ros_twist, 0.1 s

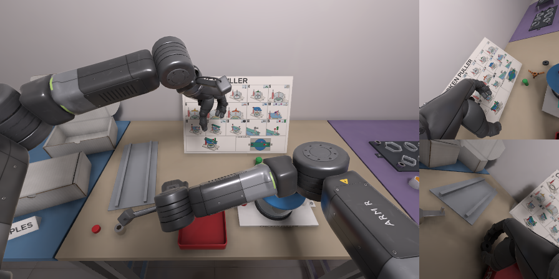R 360 147 18, 5 2 -100, 94 34 5, 23, tips 15 29 124, 24 67 125, 6 66 125, -10 40 62, -21 40 55. L 518 36 245, 5 -2 -100, -86 50 -5, 63, tips 15 -8 124, 24 -85 125, 7 -86 125, -10 -41 66, -22 -39 60. Base. Camera 86 9 548, 75 6 -66, 8 -100 0

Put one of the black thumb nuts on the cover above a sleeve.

right_twist: {linear: {x: 0.000, y: 0.000, z: 0.000}, angular: {x: 0.00, y: 0.00, z: 0.00}}
right_gripper: {position: 0.007}
right_thumb: {thumb_x: 0.000, thumb_y: 0.000, thumb_z: 0.000}
right_index: {index_x: 0.000, index_y: 0.000, index_z: 0.000}
right_middle: {middle_x: 0.000, middle_y: 0.000, middle_z: 0.000}
right_ring: {ring_x: 0.000, ring_y: 0.001, ring_z: -0.009}
right_little: {little_x: 0.000, little_y: 0.000, little_z: 0.000}
left_twist: {linear: {x: 0.000, y: 0.000, z: 0.000}, angular: {x: 0.00, y: 0.00, z: 0.00}}
left_gripper: {position: 0.063}
left_thumb: {thumb_x: 0.000, thumb_y: 0.000, thumb_z: 0.000}
left_index: {index_x: 0.000, index_y: 0.000, index_z: 0.000}
left_middle: {middle_x: 0.000, middle_y: 0.000, middle_z: 0.000}
left_ring: {ring_x: 0.000, ring_y: 0.000, ring_z: 0.000}
left_little: {little_x: 0.000, little_y: 0.000, little_z: 0.000}
cmd_vel: {linear: {x: 0.000, y: 0.000}, angular: {z: 0.00}}
